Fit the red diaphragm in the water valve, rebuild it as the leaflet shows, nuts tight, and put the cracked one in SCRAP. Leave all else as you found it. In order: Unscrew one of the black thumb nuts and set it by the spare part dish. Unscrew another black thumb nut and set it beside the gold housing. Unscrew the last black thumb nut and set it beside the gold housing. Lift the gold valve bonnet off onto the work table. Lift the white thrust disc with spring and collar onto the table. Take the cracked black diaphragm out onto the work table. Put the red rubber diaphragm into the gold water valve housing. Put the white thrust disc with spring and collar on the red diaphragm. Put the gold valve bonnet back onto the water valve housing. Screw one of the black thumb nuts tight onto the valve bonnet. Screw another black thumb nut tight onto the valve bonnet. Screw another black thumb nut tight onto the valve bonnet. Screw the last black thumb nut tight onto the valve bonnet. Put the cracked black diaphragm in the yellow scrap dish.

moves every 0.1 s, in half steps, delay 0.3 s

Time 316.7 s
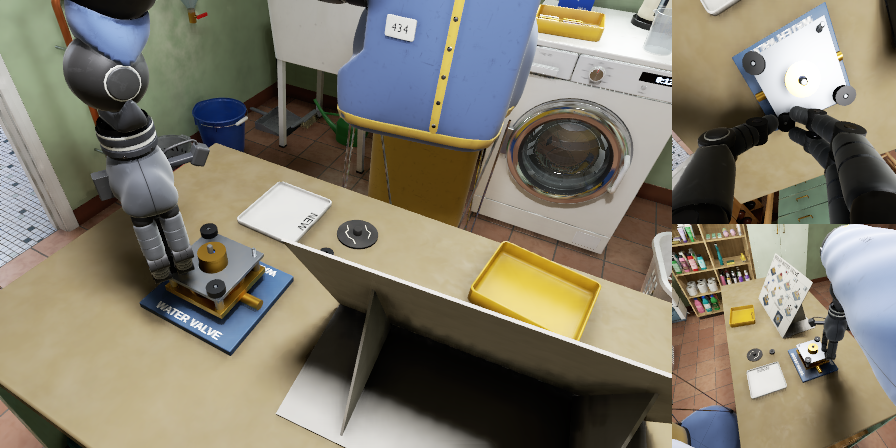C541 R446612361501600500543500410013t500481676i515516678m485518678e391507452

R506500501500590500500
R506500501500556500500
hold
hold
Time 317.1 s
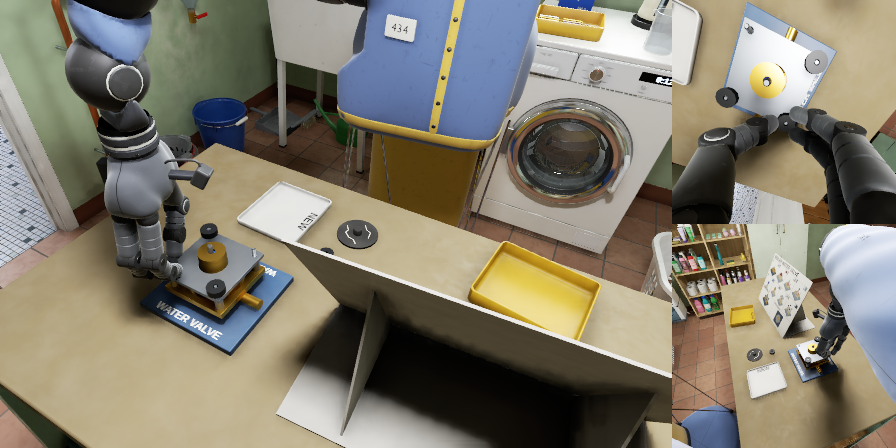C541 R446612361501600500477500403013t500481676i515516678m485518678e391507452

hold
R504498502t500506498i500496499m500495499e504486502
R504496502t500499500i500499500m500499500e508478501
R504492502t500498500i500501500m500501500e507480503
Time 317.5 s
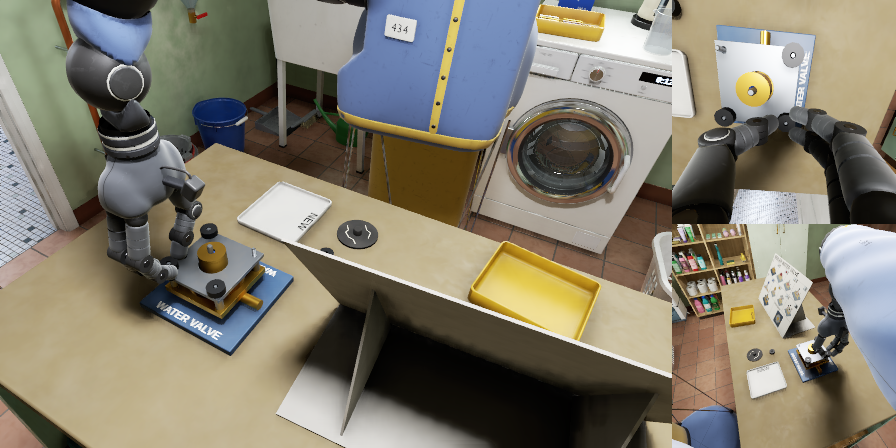C541 R446612360501600500454500411013t500481676i515516678m485518678e390509452

R504488502500494500500t500497500i500502500m500502500e507480503
R502488503500460500500t500496500i500504500m500504500e507480503
R502488503500424500500e508480504
R500490503500408500500i500504500e507484503
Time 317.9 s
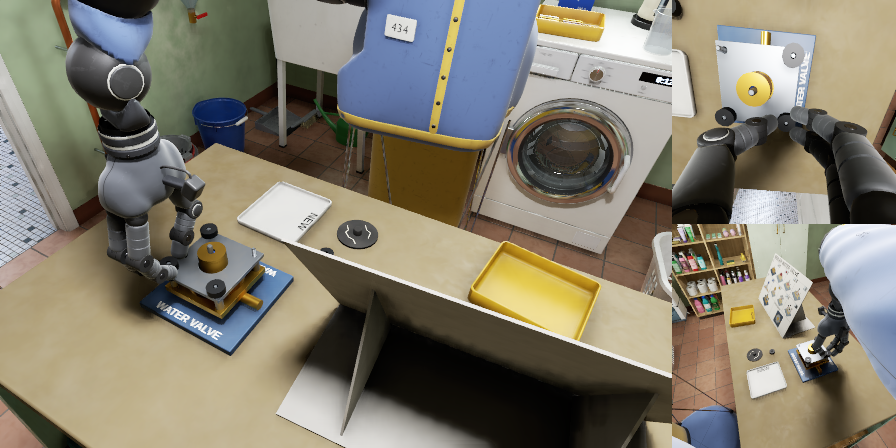C541 R446612360501600500454500411016t500480677i515518679m485519679e392505452

R500492500500406500500t500499500m500501499e507484500
R499494498500406500500t500499500e509482499
R500496500500406500500
R501496502500406500500e508486501
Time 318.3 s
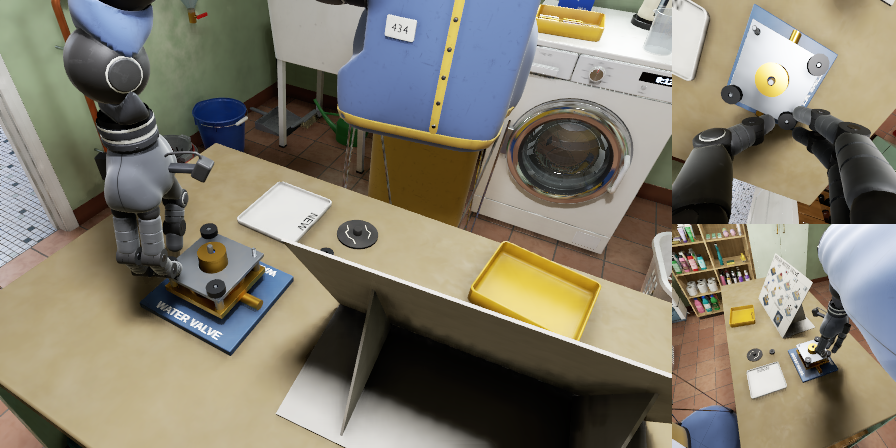C541 R446610361501600500499500400024t500476677i515521678m485523679e394500453

R500496500500404500500
R502496499500404500500e512482499
R502498499500406500500
R502498499500408500500
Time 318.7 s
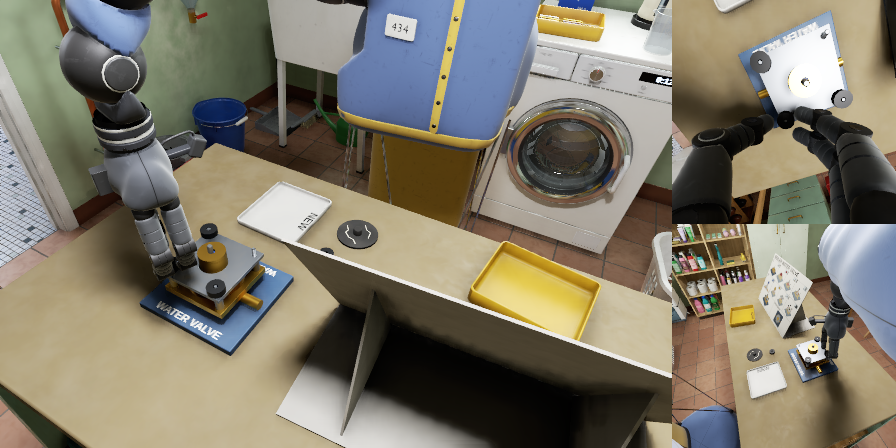C541 R446610361500600501565500424025t500475677i515523678m485523678e396496453

R502496499500412500500
R503496498500410500500
R504498499500404500500
R503498500500402500500
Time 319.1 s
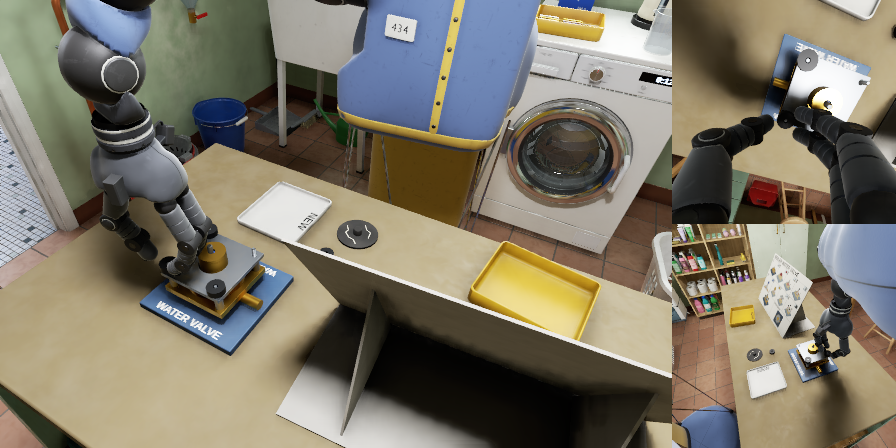C541 R445610360500600501599500484025t500475677i515523678m485523678e398492453

R504496499499402498500e513480501
R504496499499402498500
R504496499500400500500
R504496499498400501500e518478497
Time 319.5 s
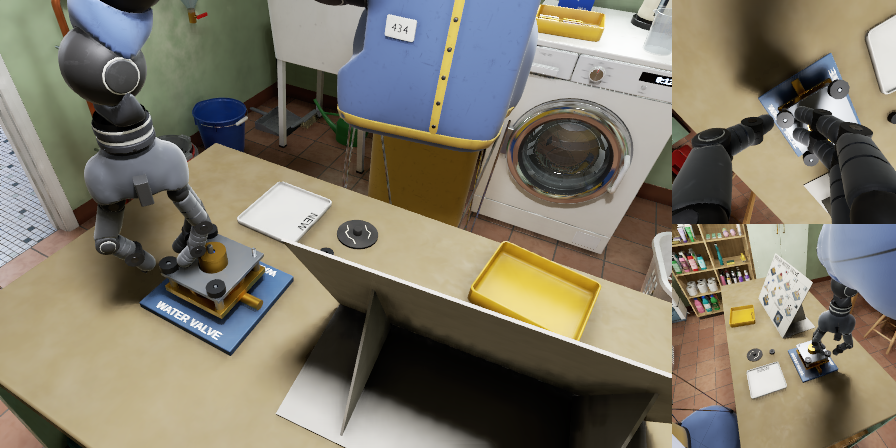C541 R445610360500600501585500553025t500475677i515523678m485523678e401489453

R504496499498400501500
R506496501500400500500e519476499
R504498502500400500500
R504498502499402498500e517478500
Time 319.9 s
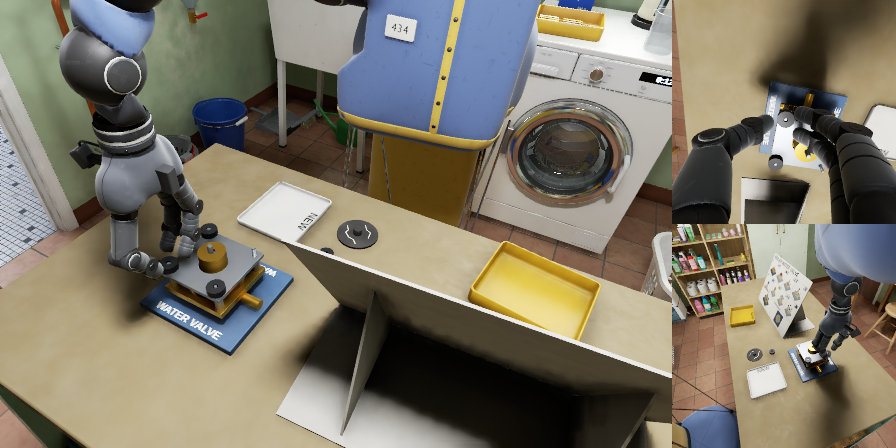C541 R446610359500600500527500596025t500475677i515523678m485523678e405483453

R505498504499400498500
R505496504500400500500
R505496504500400500500e523478498
R504496502500402500500
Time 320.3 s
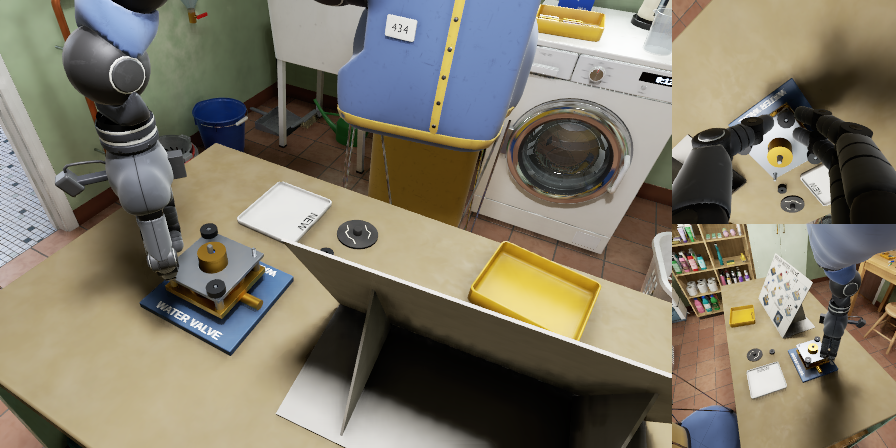C541 R446610359500600500454500589025t500475677i515523678m485523678e409477453

R503496505500402500500
R502500503500400500500e522478497
R502504503499402498500
R502506503500420500500
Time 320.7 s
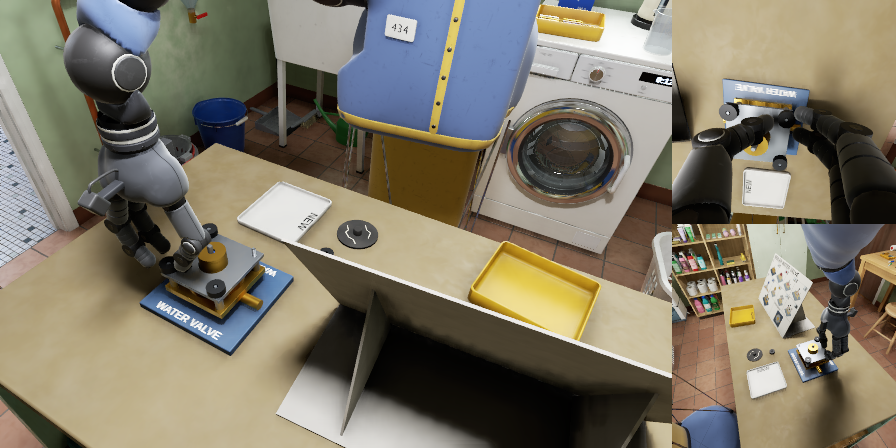C541 R447610360500600500406500534026t500475677i515523678m485523678e414471453

R501502502500458500500
R503498500
hold
hold
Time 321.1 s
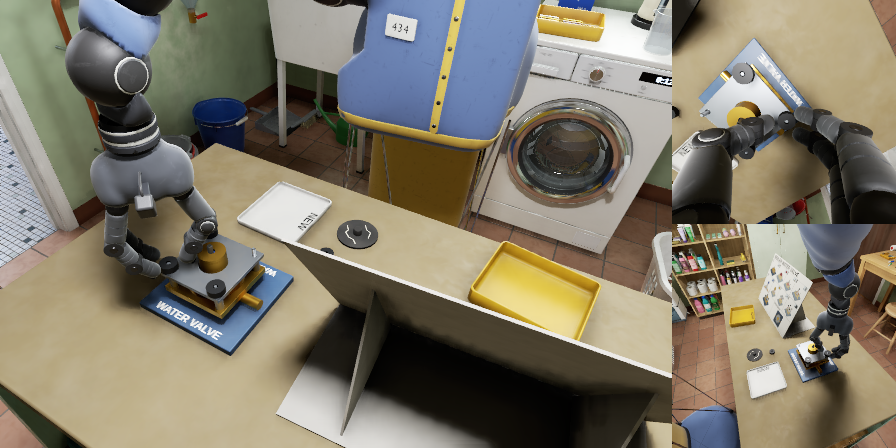C541 R447611360500600500406500466025t500476676i515523678m485523678e419466453

R504502502t500505500i500494499m500493500
R504506502m500490500e485520493
R503506500i500494500m500496500e478526496
Rt500505500i500501500m500501500e476526497
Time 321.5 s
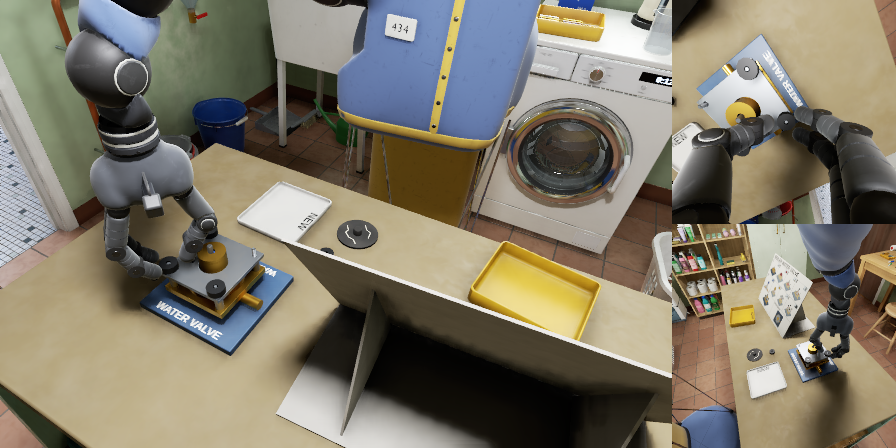C541 R447611360500600500408500461025t500475676i515523678m485523678e419466453

Rt500502499i500499499m500497499e478524496
R504500502500506500500t500506498i500496498m500493498e473530497
R504502499500540500500t500509496i500491497m500489497e439572497
R503500498500576500500t500510496i500491497m500489496e421602495
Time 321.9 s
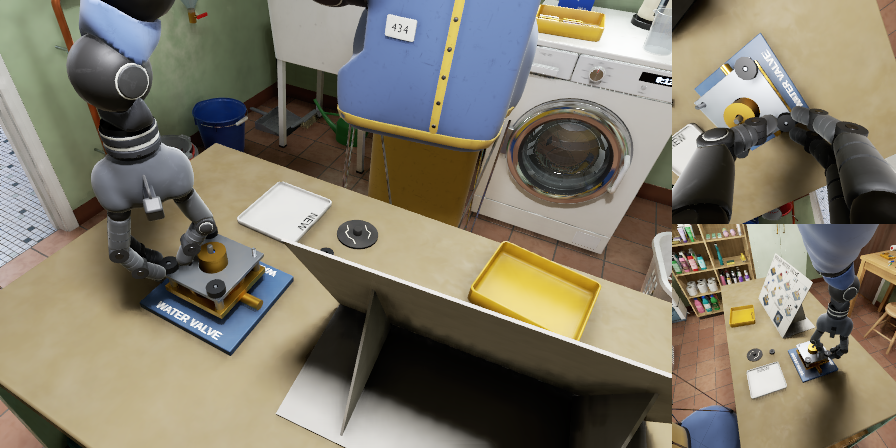C541 R447613360500600500408500461017t500480677i515519678m485519678e416469453

R502500499500594500500m500488496
R502500499501598502500
R504498499501600502500m500491497
R504500499500600500500
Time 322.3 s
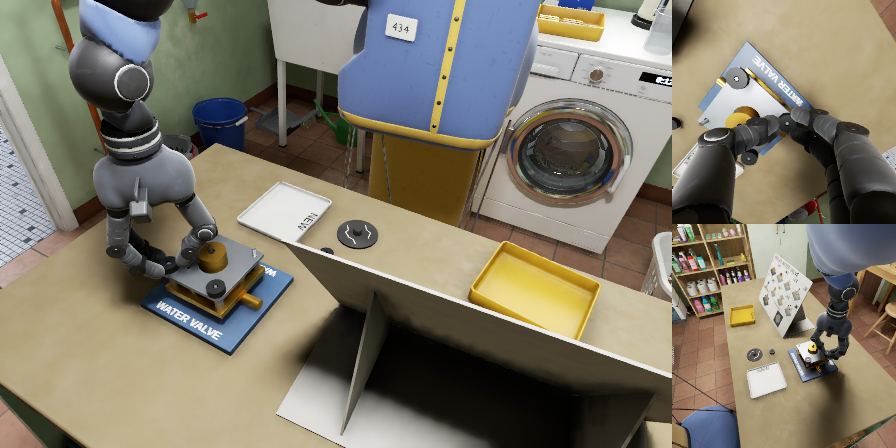C541 R447613360501600499401500489014t500482676i515518677m485518678e405482453

R502500499500602500500e484530494
R500500500501600502500
R501500502501602502500
R501500502500598500500e496512498
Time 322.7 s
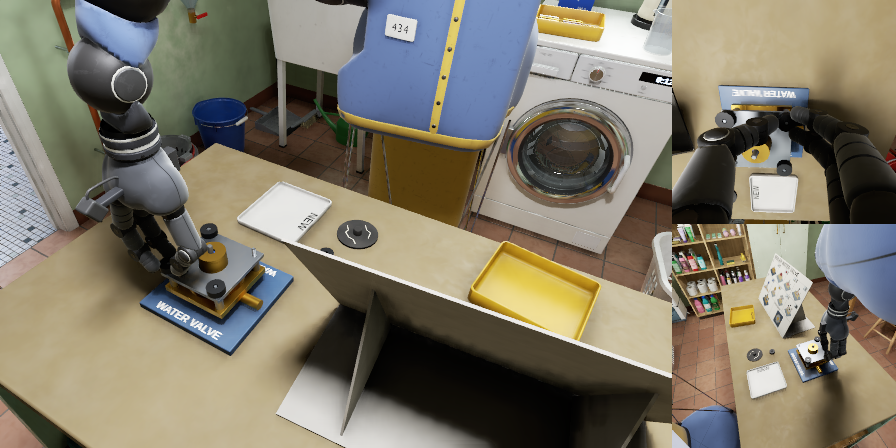C541 R447613359500600499419501559014t500482676i515518677m485518678e400490453

R501500502500592500500
R501498502501590502500
R501500502501596502500e491522494
R502500503501600502500
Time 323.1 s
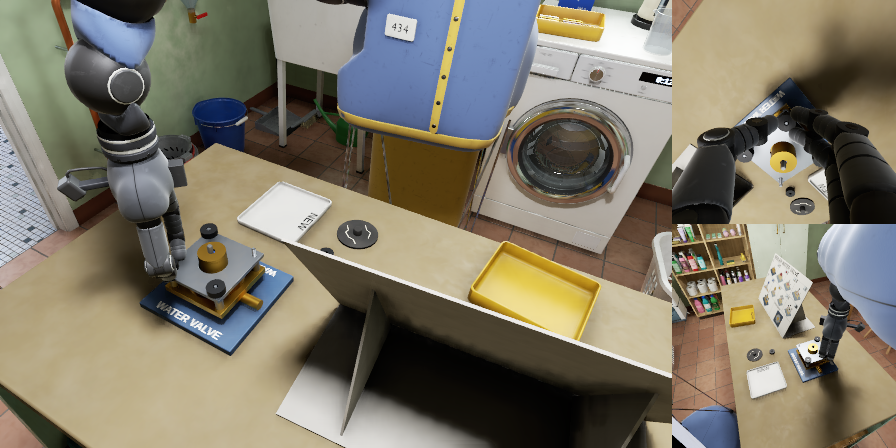C541 R446613359500600500480500598014t500481676i515517677m485518678e398493452

R502498503501600502500
R502500503500598500500e486528498
R502500503500598500500
R503500505501598502500
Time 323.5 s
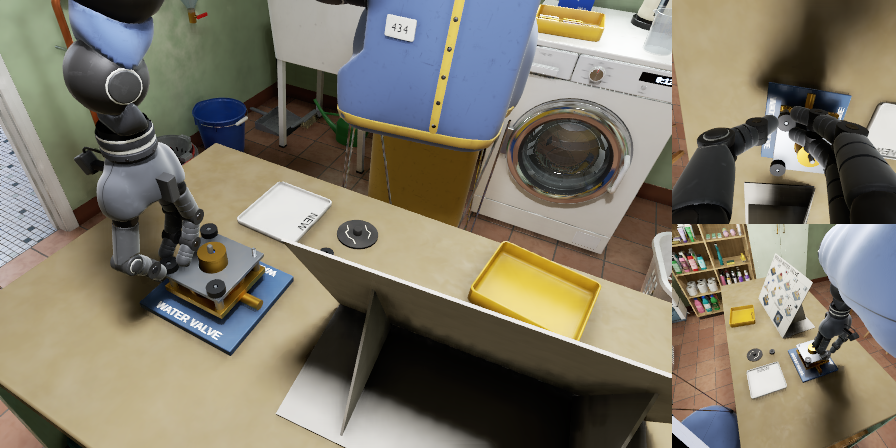C541 R446613359500600500548500588014t500481676i515517677m485517678e396497452

R503500505501598502500e492522499
R505500504500596500500
R505498504500594500500
R503500505500596500500e490522497
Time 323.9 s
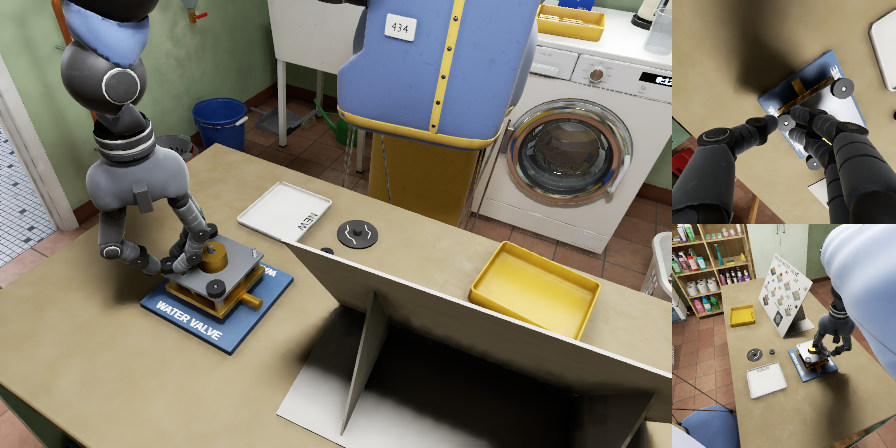C541 R445613360500600501594500533014t500481676i515517677m485517678e394502452

R505500504501596502500
R505498504501596502500
R505498504500592500500e497508502
R505500504500588500500e503486505
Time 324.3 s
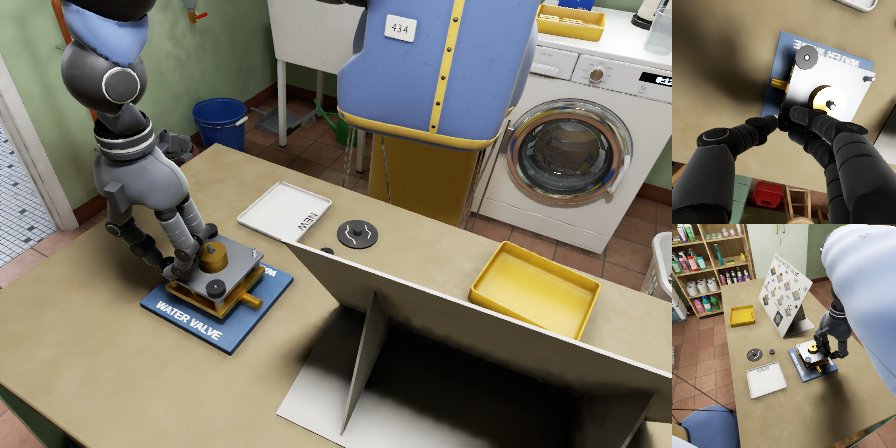C541 R445613360500600500593500463014t500481676i515517677m485517678e392506452

R507498503500592500500e501494502
R507498503500594500500
R507500503500594500500e492522499
R506498501500594500500
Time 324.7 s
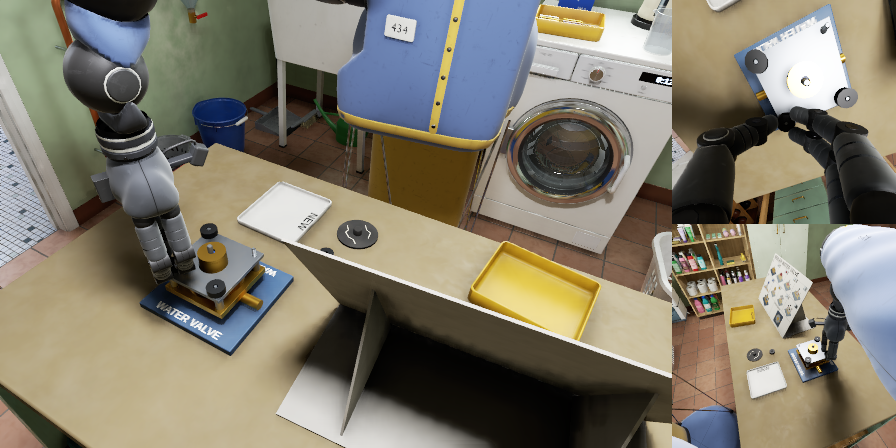C541 R446613361500600501548500412014t500481676i515517677m485517678e392506452

R506498501500590500500e493520497
R506500501500560500500
hold
R504498502
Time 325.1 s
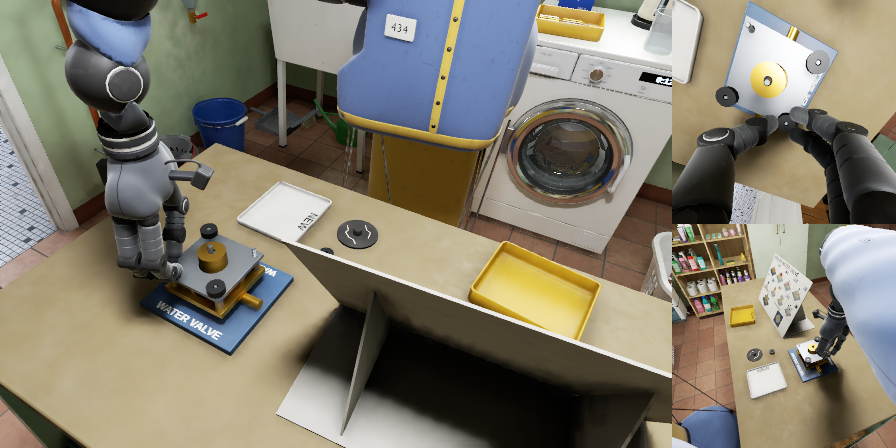C541 R446613361501600500479500402014t500481676i515517677m485517678e391508452

hold
Rt500509497i500496499m500493498
R504496502t500503499i500498499m500497499e503494500
R504494502t500499500i500501500m500501500e506486501
R504490502t500498500i500502500m500502500e507480503
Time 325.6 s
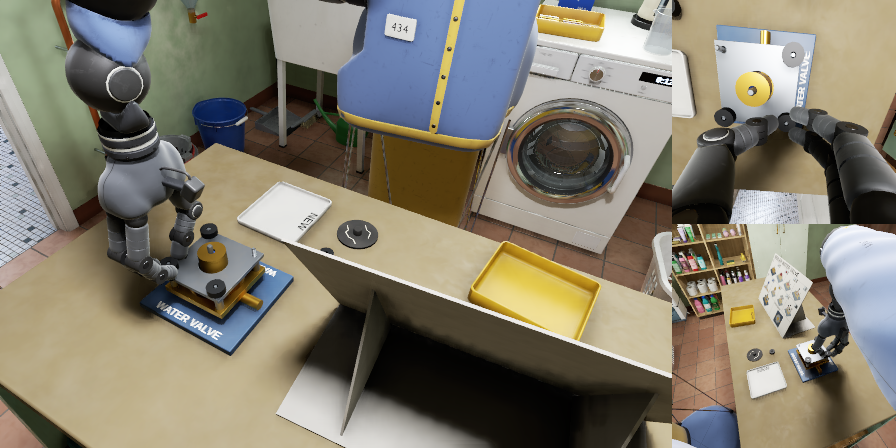C541 R446613361501600500454501411014t500481676i515517677m485517678e390509452

R504488502498496501500t500496500i500503500m500503500e508478504
R503486500498464501500e507482503
R501488502500428500500e507482503
R498490501500410500500i500502500m500502500e507482503
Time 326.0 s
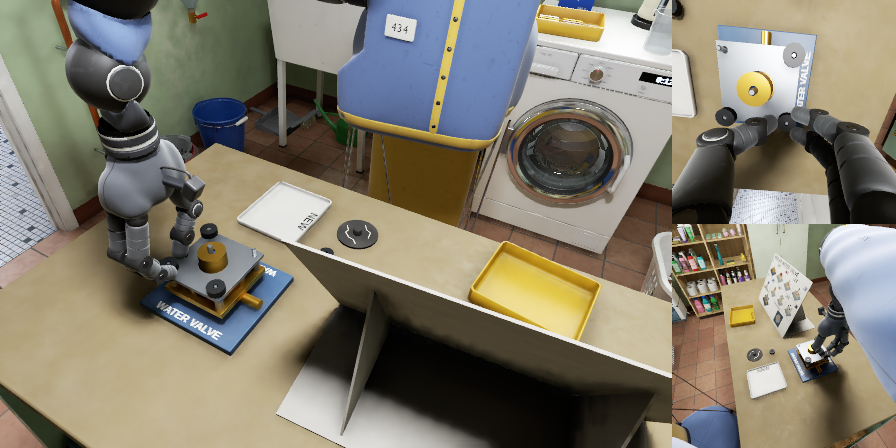C541 R446612361501600500454501411017t500480676i515519678m485520678e391506452

R498492501500406500500t500499500i500502500e507484503
R500494500500404500500e507486500
R502496499500404500500
R501496502500406500500i500501501e509484499
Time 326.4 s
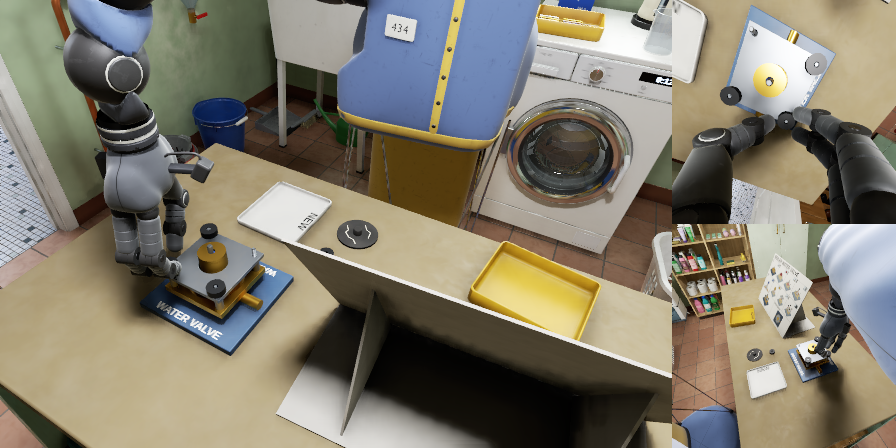C541 R446610361500600500497500400022t500477676i515521677m485522678e393501453

R501498502500406500500t500499501
R502496499500406500500e510484497
R500496497500404500500t500499500
R502496499500406500500e513480498
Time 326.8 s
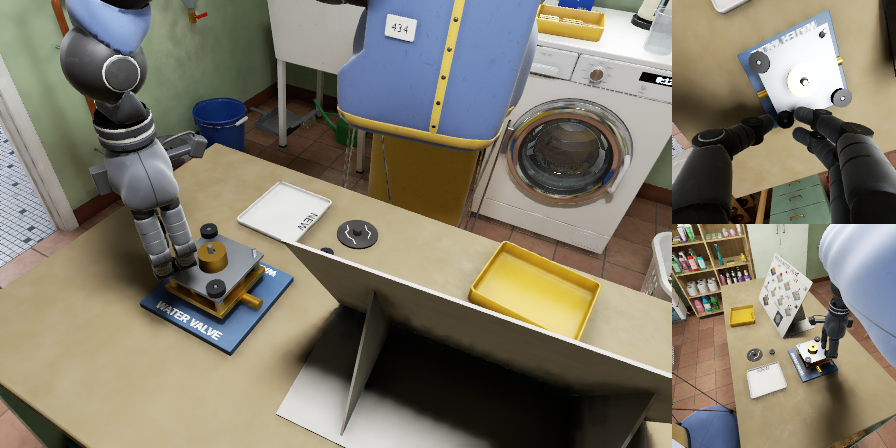C541 R446610361500600500564500423025t500476676i515523678m485523678e395497453

R503498500500406500500
R503496500500408500500e505496497
R502498499500410500500
R502498499500410500500
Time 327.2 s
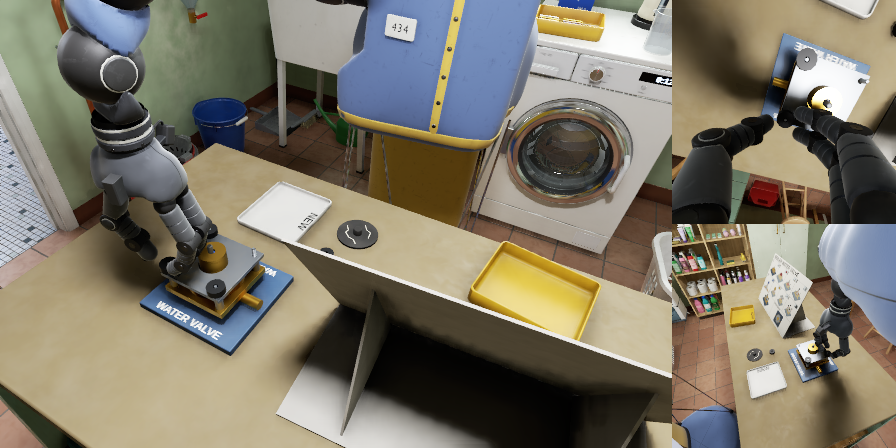C541 R445610360500600501599500483026t500475677i515523678m485523678e398492453

R503496498500406500500e513482498
R504496499500402500500
R507496500500402500500e514478500
R506498501499402498500
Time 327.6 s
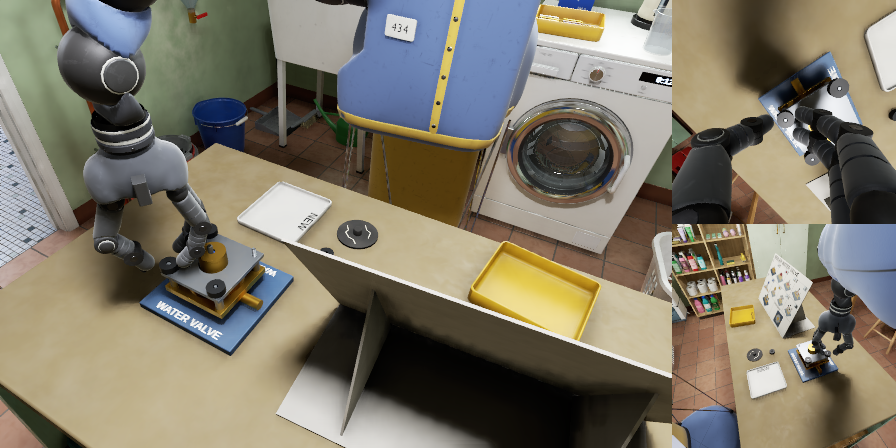C541 R445610360500600501587500550026t500475676i515523678m485523678e399490453

R504498499499400498500e516478501
R503496500500400500500
R504496502498402501500
R506496501498400501500e516478501
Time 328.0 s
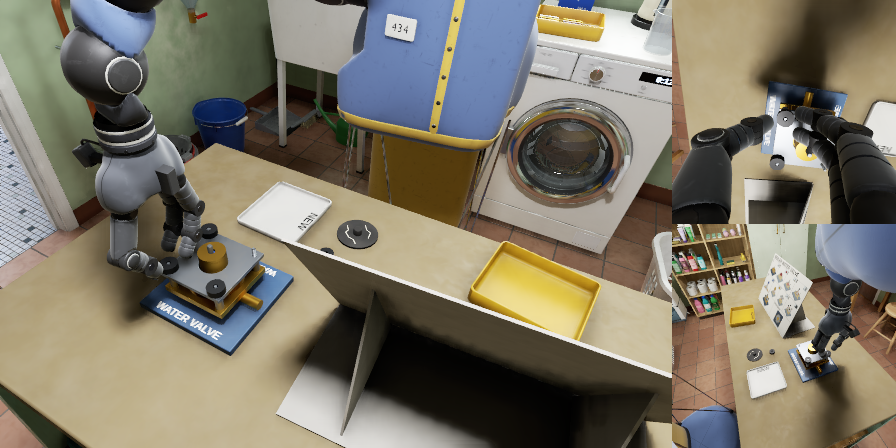C541 R446610359500600501531500595026t500475676i515523678m485523678e403485453

R504496502500400500500
R505496504500402500500e519476499
R505498504499402498500
R505496504499402498500e520478501
